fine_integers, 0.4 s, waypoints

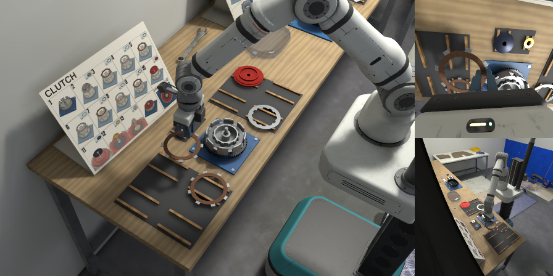R 553 326 102, 1 1 -100, 18 -98 0, 12. Base. Camera 42 1013 1118, 34 -53 -77, -83 -56 2
55301,32595,10229,-31241,-2769,-141,1174,0,0,0

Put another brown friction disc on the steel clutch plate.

51752,24100,11102,-31029,-5067,-91,27,-14,0,1
